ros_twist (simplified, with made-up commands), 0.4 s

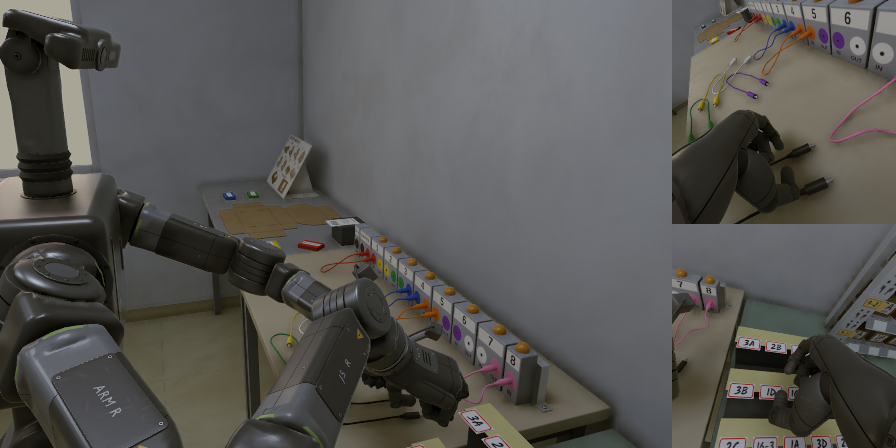R 465 -258 192, 11 30 -95, 94 -34 0, 12, tips 17 28 106, 18 66 108, 6 43 74, -10 40 66, -21 39 59. L 545 -11 28, 27 -5 -96, -18 -98 0, 13, tips 17 -27 107, 18 -66 108, 6 -43 74, -10 -41 66, -22 -39 59. Base. Camera 147 -799 652, 31 90 -30, 95 -33 1

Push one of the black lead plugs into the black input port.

right_twist: {linear: {x: 0.000, y: 0.000, z: 0.000}, angular: {x: 0.00, y: 0.00, z: 0.00}}
right_gripper: {position: 0.012}
right_thumb: {thumb_x: 0.000, thumb_y: 0.000, thumb_z: 0.000}
right_index: {index_x: 0.000, index_y: 0.000, index_z: 0.000}
right_middle: {middle_x: 0.000, middle_y: 0.000, middle_z: 0.000}
right_ring: {ring_x: 0.000, ring_y: 0.000, ring_z: 0.000}
right_little: {little_x: 0.000, little_y: 0.000, little_z: 0.000}
left_twist: {linear: {x: 0.015, y: 0.027, z: -0.068}, angular: {x: 0.00, y: -0.01, z: -0.06}}
left_gripper: {position: 0.008}
left_thumb: {thumb_x: 0.000, thumb_y: -0.006, thumb_z: -0.002}
left_index: {index_x: 0.000, index_y: 0.008, index_z: -0.002}
left_middle: {middle_x: 0.000, middle_y: 0.000, middle_z: 0.000}
left_ring: {ring_x: 0.000, ring_y: 0.000, ring_z: 0.000}
left_little: {little_x: 0.000, little_y: 0.000, little_z: 0.000}
cmd_vel: {linear: {x: 0.000, y: 0.000}, angular: {z: 0.000}}
